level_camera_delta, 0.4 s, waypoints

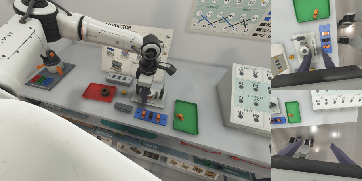R 370 277 35, 0 100 0, 87 0 -49, 128. L 48 451 350, 1 100 1, -28 1 -96, 44. Base. Head 29 49. Camera 531, 0 76 65, 100 0 0

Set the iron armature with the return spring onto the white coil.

R500499500500500500500 L415515470499499500500 B500500500 E500500
